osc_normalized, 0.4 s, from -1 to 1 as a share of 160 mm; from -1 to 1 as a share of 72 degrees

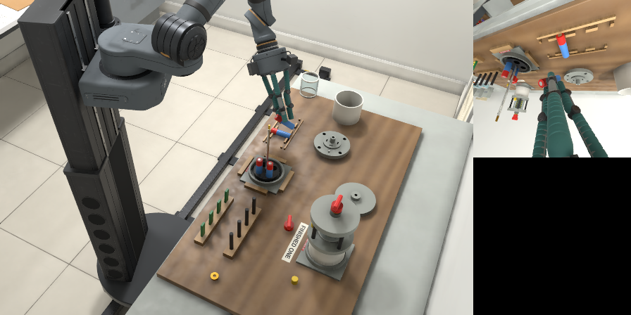R 479 86 119, 33 -52 -79, 6 84 -54, 21. Base. Camera 482 -1013 1070, -9 69 -72, 99 13 0

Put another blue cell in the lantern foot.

[-0.040, -0.319, 0.008, -0.161, 0.338, 0.209, 0.81, 0.000, 0.000, 0.000]
